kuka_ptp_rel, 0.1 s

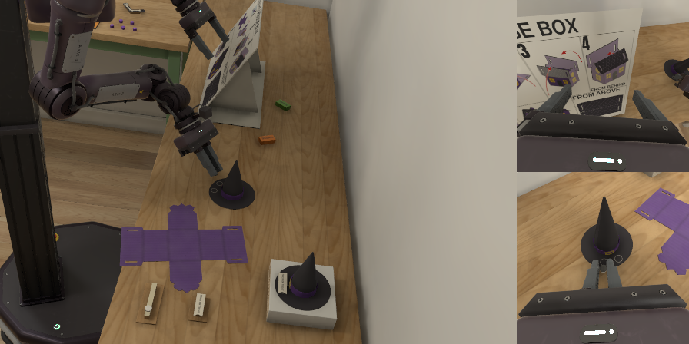R joints -18 -2 -34 90 76 -31 -165, 360 -202 36, 44 -55 -71, -78 -62 0, 13. L joints 58 73 -99 126 -10 -27 -106, 440 145 205, 56 -43 -71, -60 -80 0, 110. Torso joints 881. Base. Camera 2 -1275 965, 32 71 -63, 94 -30 13

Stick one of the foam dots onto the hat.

R: PTP_REL {A1 0.22, A2 0.10, A3 0.39, A4 -0.28, A5 -0.26, A6 -0.21, A7 0.25}
R: GRIP(11.7)
